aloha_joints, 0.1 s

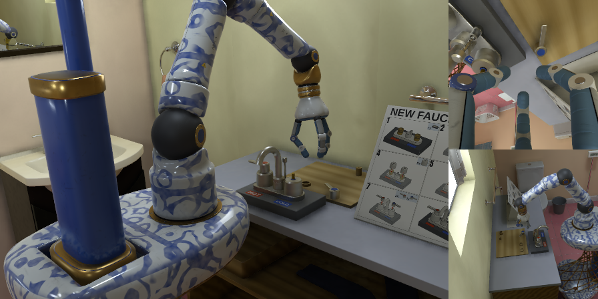R joints -22 29 -26 104 0 55 62, 487 -38 142, -11 -21 -97, 46 -87 14, 40, tips 0 -28 147, 24 14 146, -24 14 147. Torso joints 588. Base. Camera -497 -747 539, 64 70 -30, 72 -69 -7
[-0.389, 0.511, -0.452, 1.814, -0.004, 0.963, 1.077, 0.28, 0.000, -0.028, 0.147, 0.024, 0.014, 0.146, -0.024, 0.014, 0.147, 0.588, 0.000, 0.000, 0.000]

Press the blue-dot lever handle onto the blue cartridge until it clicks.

[-0.336, 0.666, -0.484, 1.750, 0.086, 0.900, 1.230, 0.28, 0.000, -0.027, 0.147, 0.025, 0.014, 0.146, -0.024, 0.014, 0.147, 0.588, 0.000, 0.000, 0.000]
